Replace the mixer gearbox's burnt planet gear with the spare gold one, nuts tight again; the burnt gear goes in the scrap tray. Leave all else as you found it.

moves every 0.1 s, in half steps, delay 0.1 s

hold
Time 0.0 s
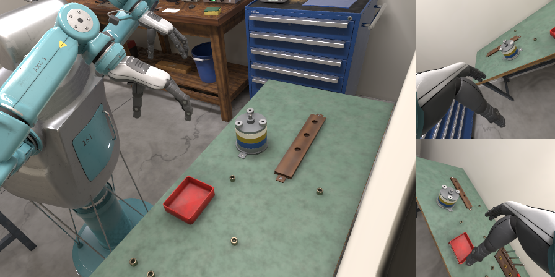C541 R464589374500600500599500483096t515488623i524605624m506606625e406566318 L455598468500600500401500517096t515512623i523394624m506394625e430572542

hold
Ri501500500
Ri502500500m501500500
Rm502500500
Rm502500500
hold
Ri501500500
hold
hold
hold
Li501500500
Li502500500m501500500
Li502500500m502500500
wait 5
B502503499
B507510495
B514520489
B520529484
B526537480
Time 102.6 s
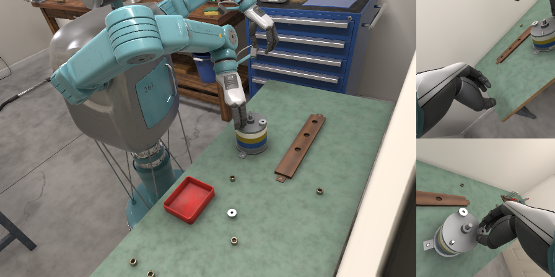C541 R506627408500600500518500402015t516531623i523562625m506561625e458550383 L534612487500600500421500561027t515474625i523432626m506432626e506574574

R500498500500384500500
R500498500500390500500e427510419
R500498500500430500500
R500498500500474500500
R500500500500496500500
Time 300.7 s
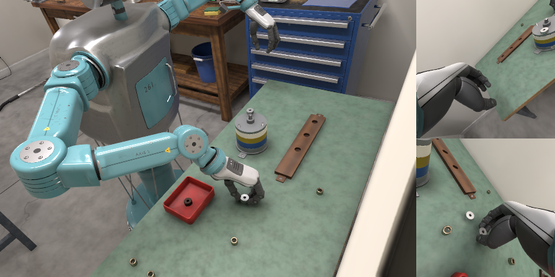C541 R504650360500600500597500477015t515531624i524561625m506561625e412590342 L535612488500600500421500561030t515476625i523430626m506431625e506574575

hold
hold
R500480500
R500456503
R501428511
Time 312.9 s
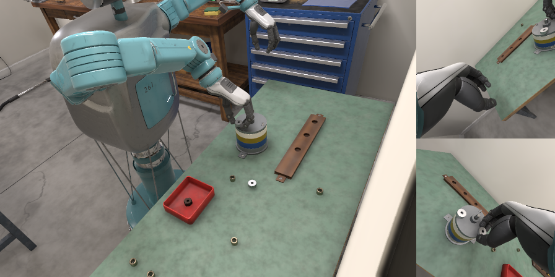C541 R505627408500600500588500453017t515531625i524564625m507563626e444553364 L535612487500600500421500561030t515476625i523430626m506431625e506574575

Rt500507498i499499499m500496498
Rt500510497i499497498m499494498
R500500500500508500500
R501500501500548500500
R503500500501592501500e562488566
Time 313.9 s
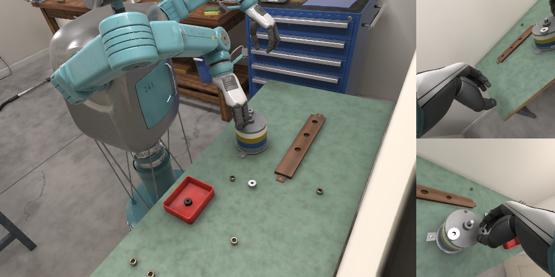C541 R506628408500600500516500401015t514532624i523563624m506562625e459552381 L535612488500600500420500561030t515476625i523430626m506431625e506574575

R501500499499610501500t501509497i500497499m500495498
R500498500500570500500t500503499i500499499m500498499
R499496499500518500500t500499500i500501500m500501500
R499496499500456500500t500499500i500502500m500501500
R500498500501408499500t500499500i500502500m500502500e471468472
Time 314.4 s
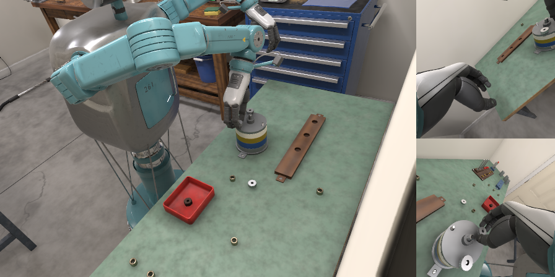C541 R506627408499600500446500416017t515531624i524563624m506562625e466558389 L535612487500600500421500561030t515476625i523430626m506431625e506574575

R500498500501386499500t500498500i500503500m500503500
R499500499500382500500i500501500m500503500
R500500500500382500500i500499500e445478435
R499500501500382500500t500503500i500500501m500497500
R497500500500382500500t500505500i500498501m500495500e429500418
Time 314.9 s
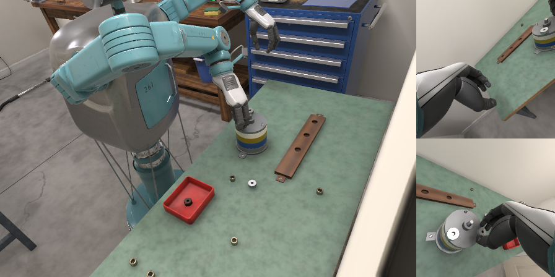C541 R506627408500600500538500408022t515529624i524566624m506566625e456551378 L535612488500600500421500561030t515476625i523430626m506431625e506574575

R499502499500390500500i500497501m500495500
R499502499501430499500t500499500i500495500m501500500
R500502500501472499500i500494500
Rt500504499i500498499m500498499
Rt501510498i499496498m500494498
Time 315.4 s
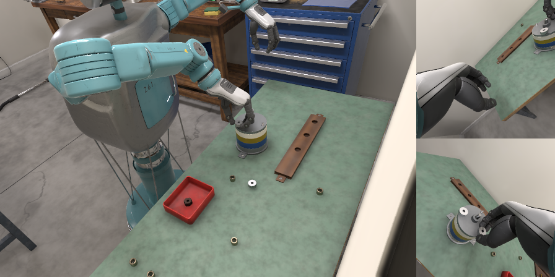C541 R505627408501600500591500459018t515530624i524563626m507563626e442553362 L535612487500600500421500561030t515476625i523430626m506431625e506574575

Rt501511497
R500500500500528500500t501509498i499496499e518488522
R503500500499572501500i499495499m499494498
R503500500499606501500e571486579
R501500501500618500500
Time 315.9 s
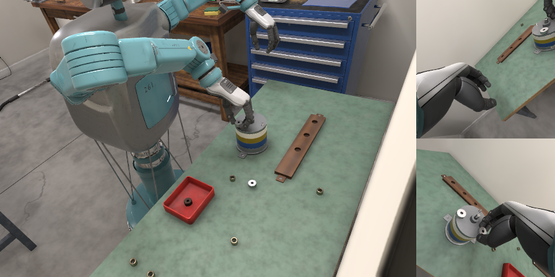C541 R506628408500600500579500439015t515532624i524562625m507562625e447552367 L535612487500600500421500561030t515476625i523430626m506431625e506574575

R500500500500620500500t501511497e564508578
R500502500500618500500t501512496
R500500500500618500500t502513496i499495498m500493497
R500500500500618500500e537530543
R500500500499592501500t501506498i499497499m500497499
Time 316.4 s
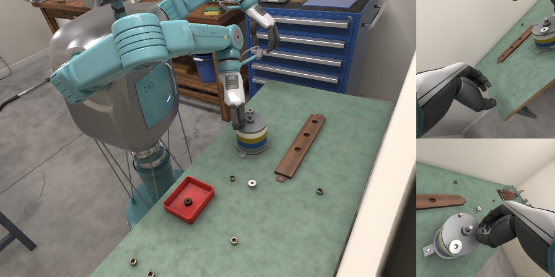C541 R506628408500600501483501401015t515532624i524562625m506562625e462555385 L535612488500600500420500561030t515476625i523430626m506431625e506574575

R500498500499546501500t499500500i500500501m499500500
R499498499500486500500t499499500i500501500m500501500
R497498500500430497500t500498500i500501500m500502500
R499498501499394499500t500498500i500502500m500503500e468468466
R500498500500382500500t500498500i500503500m500503500
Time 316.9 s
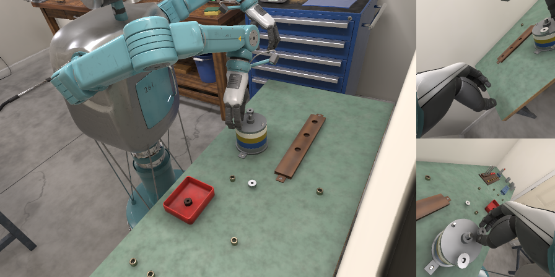C541 R506627408500600500465500406019t515530624i524563626m506563625e464556387 L535612488500600500421500561030t515476625i523430626m506431625e506574575

R500500500500380500500t500497500i500504500m500503500e450474442
R499500499500382500500i500503500
R499500499500382500500t500506500i500494500m501495500e433496422
R499502499501382501500t500506500i500494500
R499502499500408500500t500506500i500493500m500494500
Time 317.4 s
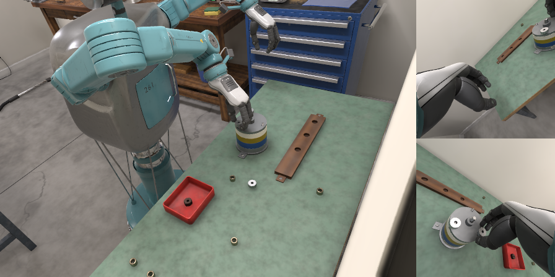C541 R506627408500600500566500425023t515528624i524566626m506566626e451551371 L535612488500600500421500561030t515476625i523430626m506431625e506575575

R499502499500454500500t500501499i500498499m500499499
Rt501506498i499496498m500498498
Rt501511497i499493498m500496498
Rt501514496i499492498m499494498
R500500500500508500500t501513496e506494508
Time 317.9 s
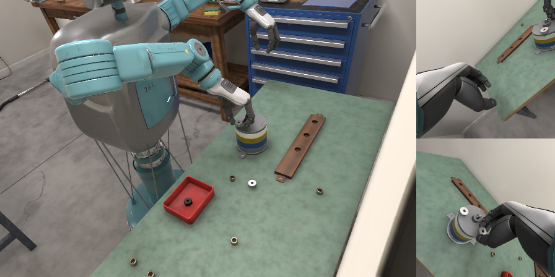C541 R505628408500600500591500459016t515532624i524562626m507562625e443554362 L535612488500600500421500561030t515476625i523430626m506431625e506574575

R501500501500548500500e533486535
R501500501500592500500e562482569
R501502501500614500500
R503500500500618500500e567504578
R501500499500620500500
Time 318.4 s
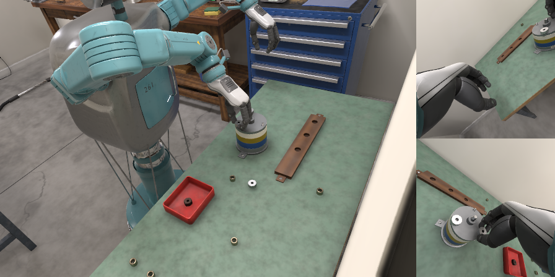C541 R506628408500600500556500417014t514532624i525561626m506562625e453552373 L535612488500600500420500561030t515476625i523430626m506431625e506574575

R500500500499620501500
R500502500499618501500e544530553
R500502500500610500500t502510497i498495498m500496498e533518548
R500498500499570499500t501503499i499498499m500499499
R500498500500518500500t500499500i500501500m500501500
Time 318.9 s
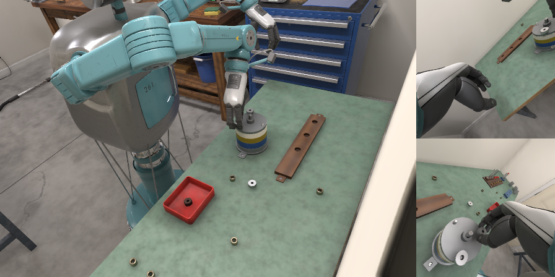C541 R506628408500600500455500411014t514532624i525561626m506561625e465557389 L535612488500600500420500561030t515476625i523430626m506431625e506574575

R500498500500456500500t500499500m500501500
R500498500500408500500t500498500i500502500m500502500
R497498500500386500500t500498500i500502500m500503500e464468460
R499498499500382500500t500496500i500504500m500504500
R500500500500380500500t500497500i500504500e444476434
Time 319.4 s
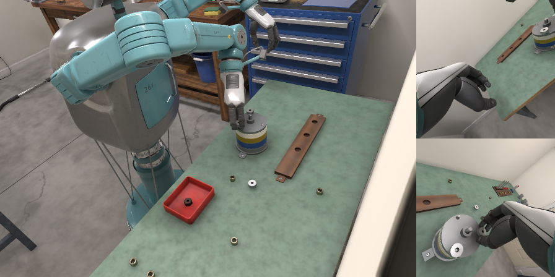C541 R506627408500600500496500400020t514529624i525564626m506564625e461553385 L535612488500600500421500561030t515476625i523430626m506431625e506574575

R500500500500382500500t501504500i499496500m501498500
R499502499500382500500i499494500m501496500e429500418
R499502499500390500500t501505500i499494499m500496500
R497502500500430500500t501500500i500494499m500496500
R499502499501474501500t500501500i500498500m499500500
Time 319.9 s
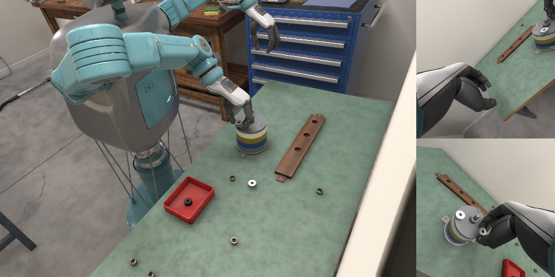C541 R506627408500600499586500448018t515530624i524562626m506563625e445551366 L535612488500600500421500561030t515476625i523430626m506431625e506574575

R500502500501496501500t500506498i499495498m500499499
Rt501511497i498493498m500497498
Rt501513496i498492497m500495498
R500500500500528500500
R500500500500572500500e550484555
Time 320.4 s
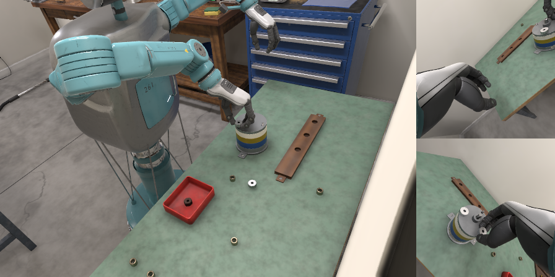C541 R505628408500600500591500459015t515532624i524562626m506562624e442553363 L535612488500600500421500561030t515476625i523430626m506431625e506574575

R501500501500606500500t500507498i499494498m500497499
R503500500500618500500e570496584
R500500500500618500500t501509498i499494498
R500500500500618500500t502511497i499493498m500496498
R500500500500618500500t503512496m500495498e547528555
